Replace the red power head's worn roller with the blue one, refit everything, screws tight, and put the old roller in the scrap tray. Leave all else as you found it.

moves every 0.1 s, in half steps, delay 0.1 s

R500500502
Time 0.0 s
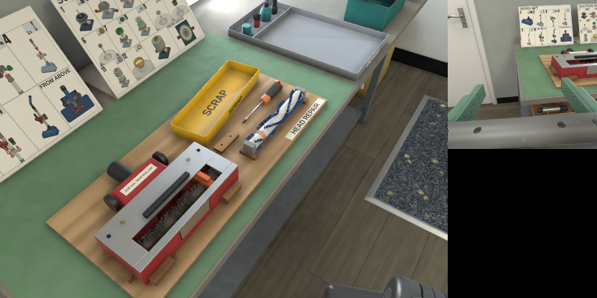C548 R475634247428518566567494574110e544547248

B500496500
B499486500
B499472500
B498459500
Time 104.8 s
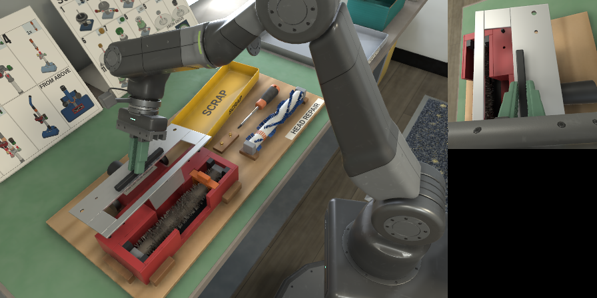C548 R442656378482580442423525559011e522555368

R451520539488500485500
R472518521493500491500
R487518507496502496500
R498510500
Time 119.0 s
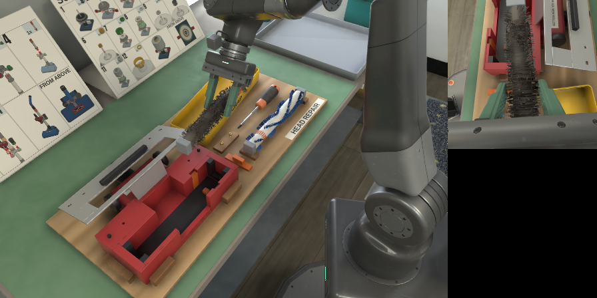C548 R490646416470582451415500553044e548546378

R519500603500496500500
R513500578500496500500
R511500549
R506498523
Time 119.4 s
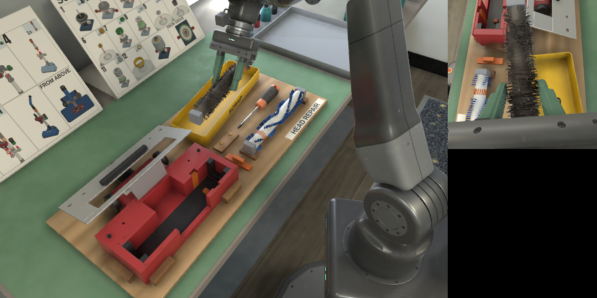C548 R494646438472582450413501550044e545553392

hold
hold
hold
hold
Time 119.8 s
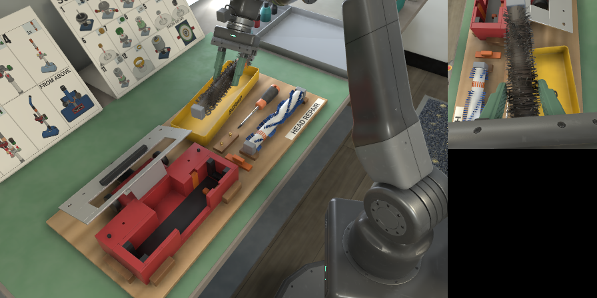C548 R494646441472582450413501550044e545554394

hold
hold
R500496496
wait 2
R502498496
hold
R501498506
R499500524
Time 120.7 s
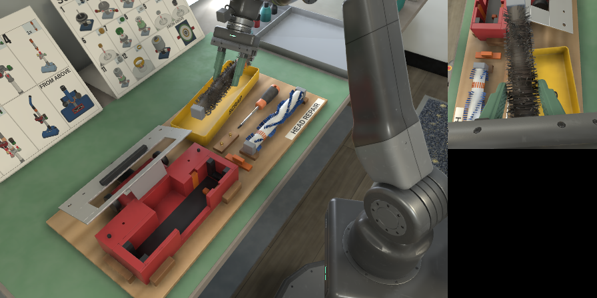C548 R494646441472582450413501550044e545554394

R497506548
R492512568
R488530571
R483560559
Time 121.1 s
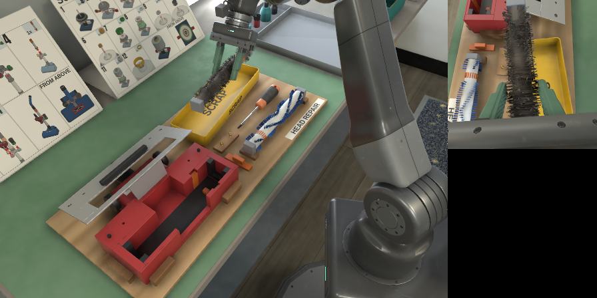C548 R493648451472582450413501549044e542560401

R482582538
R484590518
R489580507
R496564500
